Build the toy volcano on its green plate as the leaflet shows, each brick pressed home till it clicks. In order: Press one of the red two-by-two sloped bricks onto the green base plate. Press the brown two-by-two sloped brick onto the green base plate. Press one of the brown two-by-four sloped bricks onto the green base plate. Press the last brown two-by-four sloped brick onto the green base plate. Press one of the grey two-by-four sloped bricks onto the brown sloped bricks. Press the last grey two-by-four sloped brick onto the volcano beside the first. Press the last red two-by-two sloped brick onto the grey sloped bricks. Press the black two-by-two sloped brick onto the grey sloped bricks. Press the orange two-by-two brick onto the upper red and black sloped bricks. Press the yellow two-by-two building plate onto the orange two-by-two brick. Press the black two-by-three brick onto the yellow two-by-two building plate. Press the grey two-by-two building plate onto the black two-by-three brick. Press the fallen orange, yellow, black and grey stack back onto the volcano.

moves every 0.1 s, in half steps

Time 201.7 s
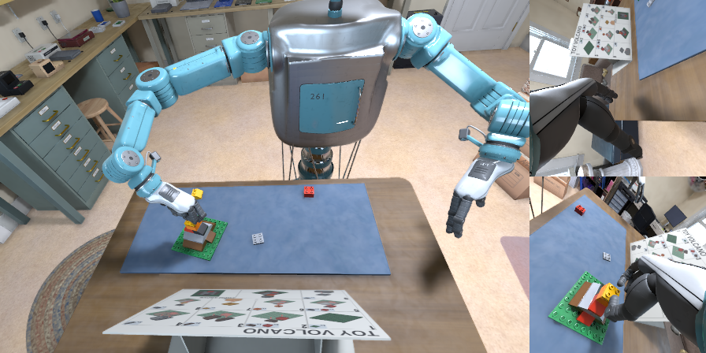C547 R436644346500600500593500463012t517528607i517565608m507544574e414586422 L604632331520594472582500558096t515512623i521394624m504394625e655612409

Ri501495500
Ri500499500
Rt499496499i500496499m500500499
Rt500499500i500499500m500500501
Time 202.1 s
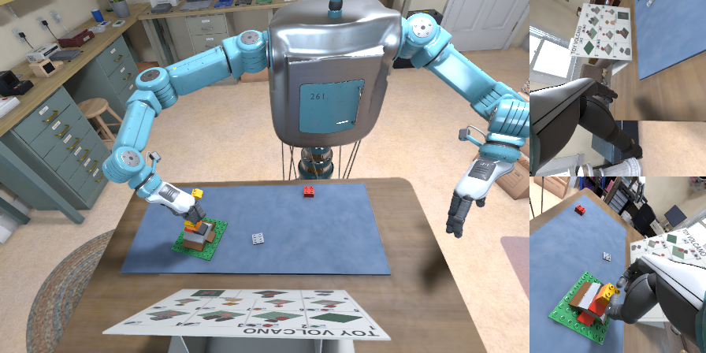C547 R436644346500600500593500463008t517530606i518561608m507544574e414586422 L604632331520594472582500558096t515512623i521394624m504394625e655612409

Rt500502500m500500501
Rt500503499i500499499m499500500
Rt500501500i500500501
Rt500501500i500499500
Rt500503499i500497499m500500499
R500502500t500501500i500500499m500500501
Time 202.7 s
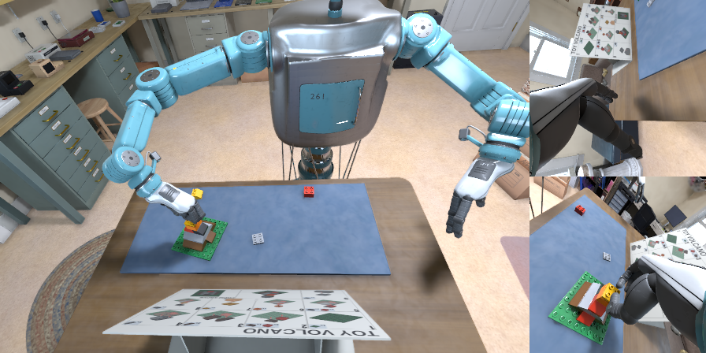C547 R436644346500600500593500463005t517532606i518560608m506544573e414586422 L604632331520594472582500558096t515512623i521394624m504394625e655612409

Rt500501500i500501500
hold
hold
R501502498
hold
